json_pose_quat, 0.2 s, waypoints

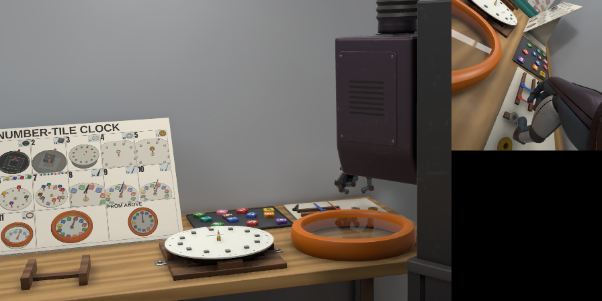R 496 -448 835, -2 -1 -100, 72 69 -2, 18, tips 14 18 90, 14 60 92, 5 37 62, -8 34 56, -18 33 50. Base. Camera -662 994 1276, 74 -65 -17, -67 -74 -4
{"arm": {"position": [0.496, -0.448, 0.835], "rotation": [0.006, -0.391, -0.920, 0.009], "gripper": 0.018, "thumb": [0.014, 0.018, 0.090], "index": [0.014, 0.060, 0.092], "middle": [0.005, 0.037, 0.062], "ring": [-0.008, 0.034, 0.056], "little": [-0.018, 0.033, 0.050]}, "base": [0.000, 0.000, 0.000]}

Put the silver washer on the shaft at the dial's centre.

{"arm": {"position": [0.498, -0.451, 0.829], "rotation": [0.002, -0.419, -0.908, 0.002], "thumb": [0.014, 0.018, 0.091], "index": [0.014, 0.061, 0.092]}}
